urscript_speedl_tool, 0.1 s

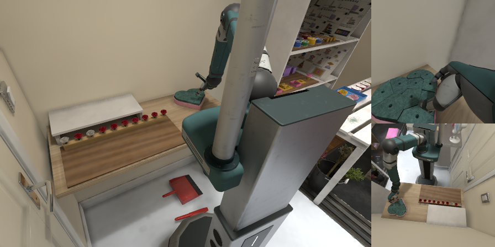R 129 633 1155, -47 84 28, 52 0 86, 37, tips 15 11 124, 15 82 125, 7 44 74. Base. Camera 734, 3 61 79, 100 -6 0

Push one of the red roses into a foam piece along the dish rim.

speedl(in_tool([0.061, -0.137, -0.019, 0.17, -0.21, -0.34]), a=5)
rq_move(156)
set_thumb([0.000, 0.000, 0.000])
set_index([0.000, 0.000, 0.000])
set_middle([0.000, 0.000, 0.000])
set_base([0.000, 0.000, 0.00])
